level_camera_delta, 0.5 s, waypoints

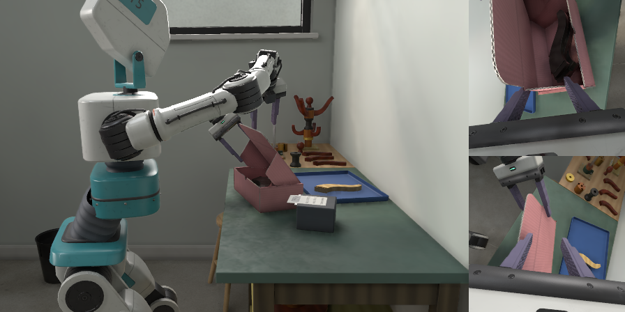R 103 201 1431, 0 83 55, 94 -19 28, 64. L 52 331 1545, 66 71 -26, -75 62 -23, 77. Base. Camera 1270, 0 22 98, 100 1 0

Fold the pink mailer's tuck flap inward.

R471552490500499500500 L500501500500500500494
